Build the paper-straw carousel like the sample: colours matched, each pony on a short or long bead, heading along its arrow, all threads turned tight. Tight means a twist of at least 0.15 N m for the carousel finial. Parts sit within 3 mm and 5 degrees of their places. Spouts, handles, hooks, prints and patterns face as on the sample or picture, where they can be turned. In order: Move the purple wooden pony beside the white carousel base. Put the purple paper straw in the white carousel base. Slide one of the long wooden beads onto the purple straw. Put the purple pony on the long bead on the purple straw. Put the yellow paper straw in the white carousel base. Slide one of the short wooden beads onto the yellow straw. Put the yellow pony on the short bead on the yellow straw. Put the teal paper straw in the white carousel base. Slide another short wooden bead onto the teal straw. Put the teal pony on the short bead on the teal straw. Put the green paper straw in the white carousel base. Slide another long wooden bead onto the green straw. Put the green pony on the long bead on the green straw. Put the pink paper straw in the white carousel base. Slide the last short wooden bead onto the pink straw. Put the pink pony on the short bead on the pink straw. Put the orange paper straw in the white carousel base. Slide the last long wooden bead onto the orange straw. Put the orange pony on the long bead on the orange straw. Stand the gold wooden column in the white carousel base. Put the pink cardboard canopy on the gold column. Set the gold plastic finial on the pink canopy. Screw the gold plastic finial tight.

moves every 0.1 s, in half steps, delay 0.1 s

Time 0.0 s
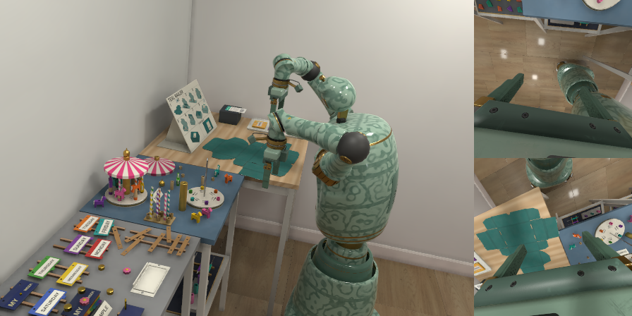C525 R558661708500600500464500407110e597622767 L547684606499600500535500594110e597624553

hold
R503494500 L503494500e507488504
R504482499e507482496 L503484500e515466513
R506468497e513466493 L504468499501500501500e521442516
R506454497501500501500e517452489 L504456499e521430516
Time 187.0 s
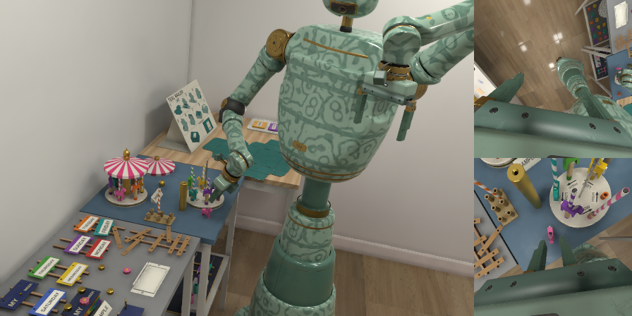C525 R501718620464590525557500582026e511645674 L593592504500600499435500576110e658518530

R500518494
R500510500
hold
hold
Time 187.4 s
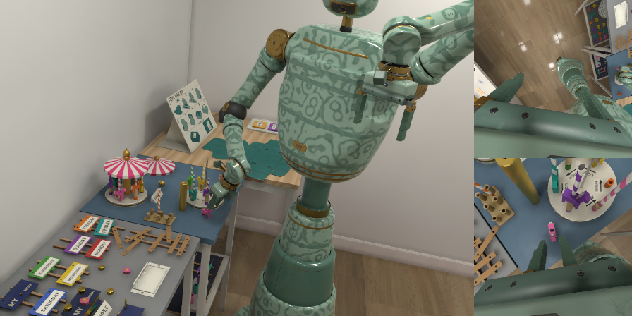C525 R500723618465590527561500579026e513646670 L593592504500600499435500576110e658518530

R500500500
hold
R499502501
R484516512
R471532522
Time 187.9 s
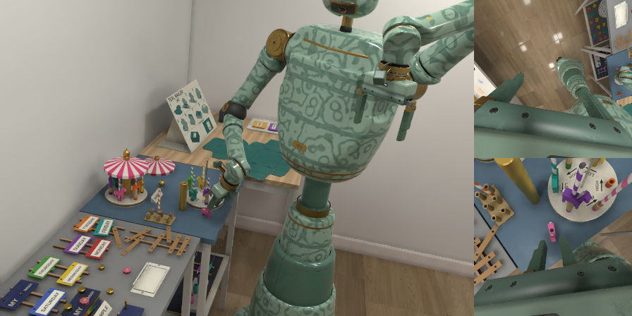C525 R500724619465590527561500579026e513646670 L593592504500600499435500576110e658518530

R474540519
R486536511
R497526503
R500516500
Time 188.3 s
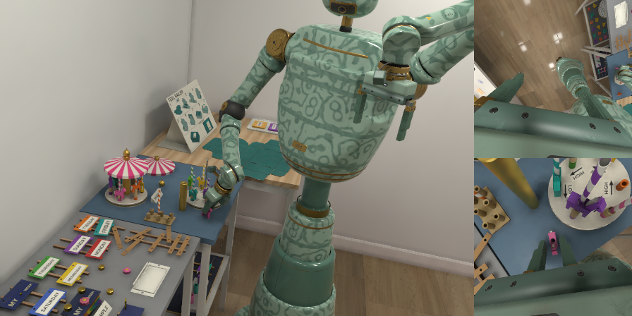C525 R495731622465590527561500579026e511646670 L593592504500600499435500576110e658518530

hold
R501502501
hold
R501500501499500499494
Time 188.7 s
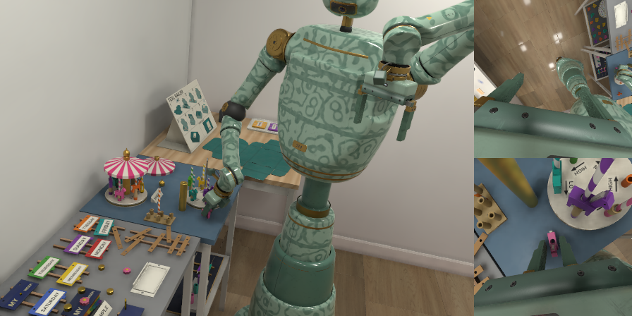C525 R495733622465590527561500579026e512646669 L593592504500600499435500576110e658518530

hold
R499500501500502500494
hold
R500498500500500500495
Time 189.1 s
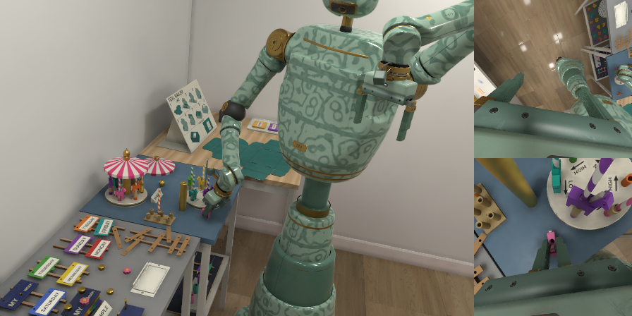C525 R496733622466590527561500579014e512646669 L593592504500600499435500576110e658518530

hold
R500500500500500500495
hold
hold
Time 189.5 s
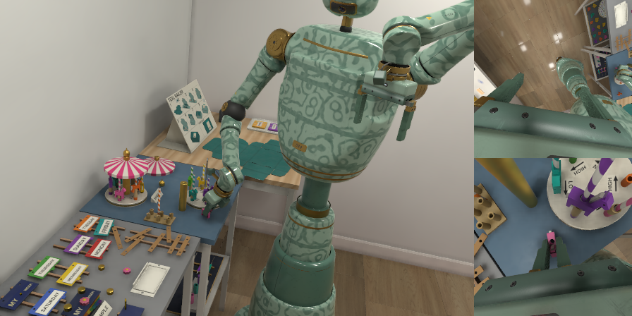C525 R495733622466590527561500579013e512646669 L593592504500600499435500576110e658518530

hold
R500492500
R500486500
R500474503500498500500
R500460503500496500500
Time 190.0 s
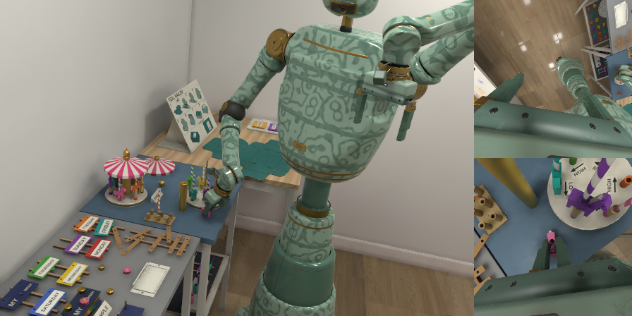C525 R495732622466590527561500579013e511646670 L593592504500600499435500576110e658518530

R501446507500490500500e481484532
R503436511501482501500
R504428518501472501500
R505424523500466500500
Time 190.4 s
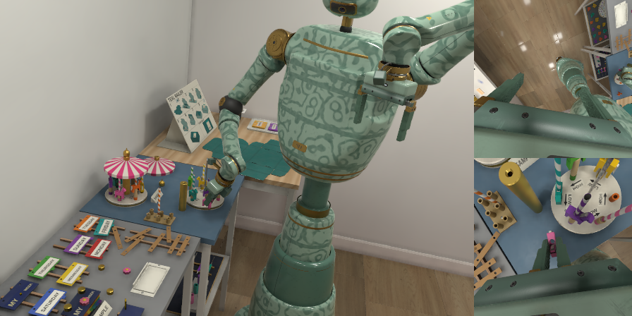C525 R496721623464590524555500583013e508643676 L593592504500600499435500576110e658518530

R505422526500464500500
R506424524500464500500
R506432524501464501500
R506446524503464500500
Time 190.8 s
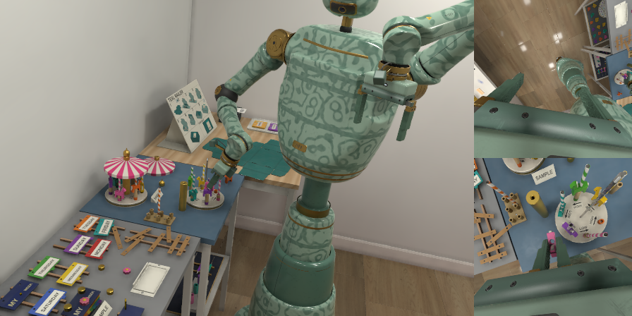C525 R497705628459590513532501595013e503635688 L593592504500600499435500576110e658518530

R509464524501462499500
R509478524500462500500
R508490523500462500500
R508496523500464500500
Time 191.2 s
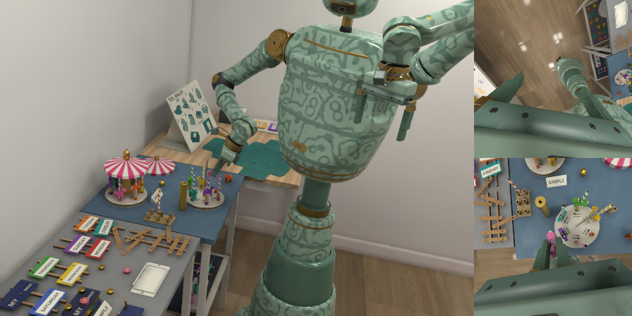C525 R499697633457590502506500600013e499626697 L593592504500600499435500576110e658518530

R508500523500464500500
R509500524500464500500
R509500524500462500500
R509500524500462500500
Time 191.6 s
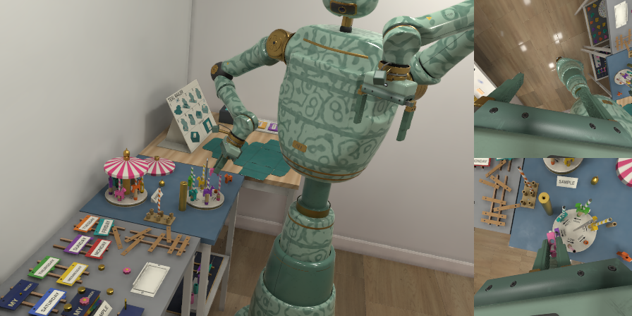C525 R500696638457590491479500598013e497618704 L593592504500600499435500576110e658518530

R509500524500464500500
R511498523500464500500
R511500523499464499500
R511500523499464499500
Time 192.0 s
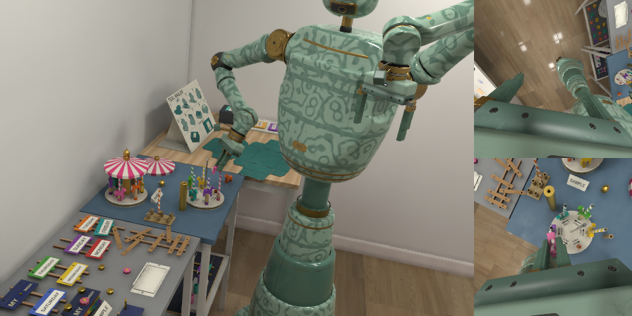C525 R502696643461590480454500589013e496609710 L593592504500600499435500576110e658518530

R511500526500464500500
R511500526500464500500
R509500524500462500500
R511498523500462500500
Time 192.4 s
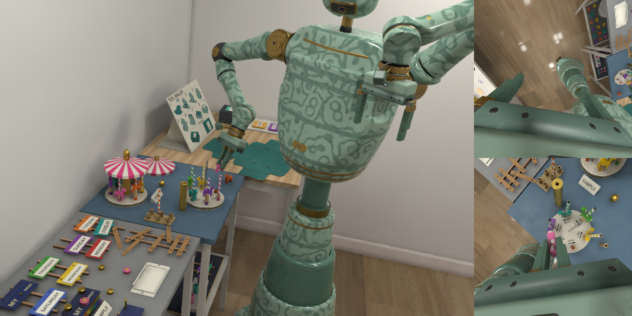C525 R504696648468590470432500573013e496601714 L593592504500600499435500576110e658518530

R512498524500464500500
R511500526500464500500
R511502526500464500500
R512504524500466500500
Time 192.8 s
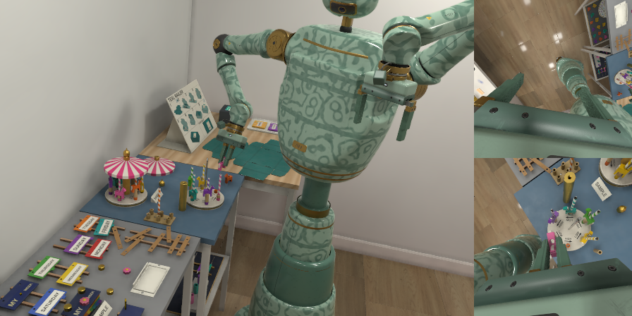C525 R507696653477590463415500552013e497593718 L593592504500600499435500576110e658518530

R509506519501474499500
R505506514501480499500
R504506507
R501504501500496500500
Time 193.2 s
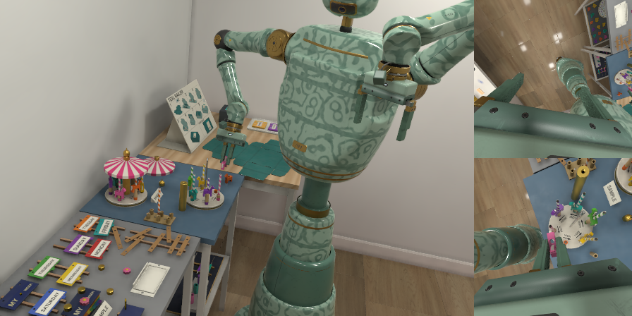C525 R509697657486590459406501534013e497590719 L593592504500600499435500576110e658518530

R500502500
hold
hold
R495500486
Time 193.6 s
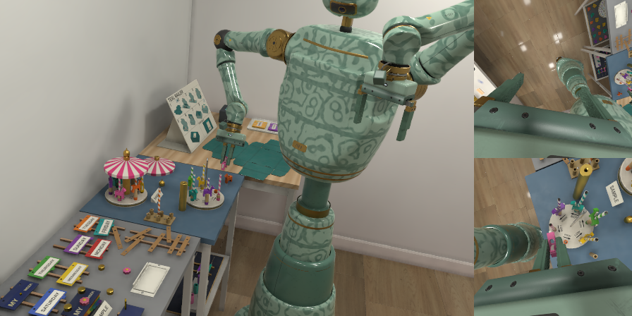C525 R509698658487590459405501532013e497590719 L593592504500600499435500576110e658518530

R489500471
R488500464
R490502466
R492502477
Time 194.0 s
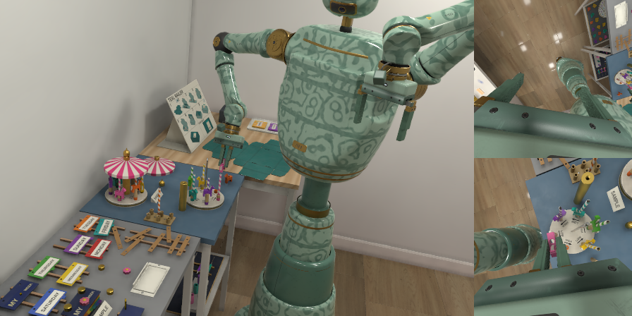C525 R507698652487590459405501532013e497592718 L593592504500600499435500576110e658518530

R495504489499500501500
R499512493
R500522497
R500524500
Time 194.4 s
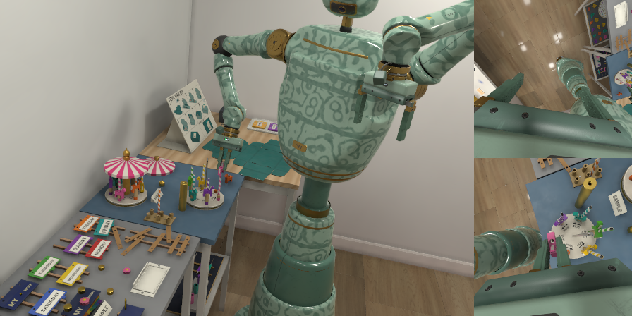C525 R506700649486590458405500532013e496595716 L593592504500600499435500576110e658518530

R501520501
R501514501
R500510500
hold
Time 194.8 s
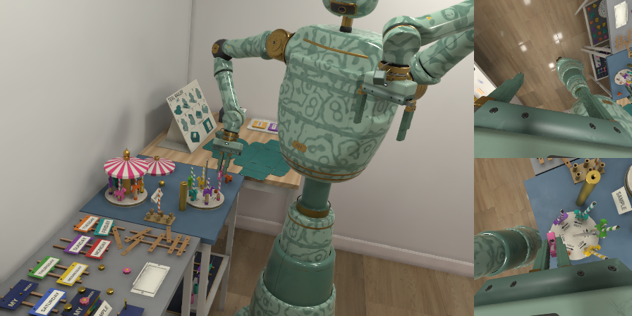C525 R506704650486590458405501532013e496599715 L593592504500600499435500576110e658518530

hold
hold
R501516501
R501534501
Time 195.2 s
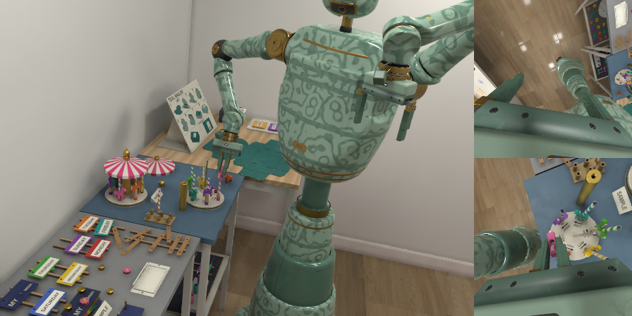C525 R506705649486590459405500532013e496599715 L593592504500600499435500576110e658518530

R501552501
R501562501
R500566500e504548475
R500560500e505544476
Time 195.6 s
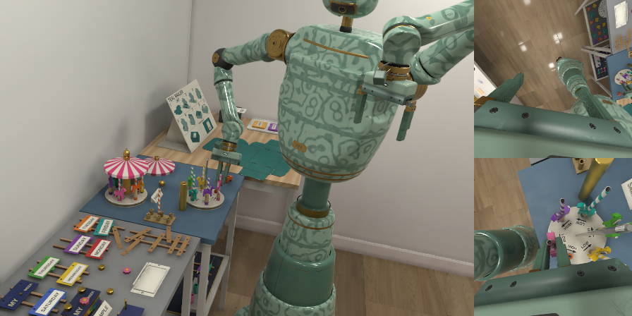C525 R506717650486590458405501532013e497607712 L593592504500600499435500576110e658518530

R500546500
R501532501
R501518501
R501508501
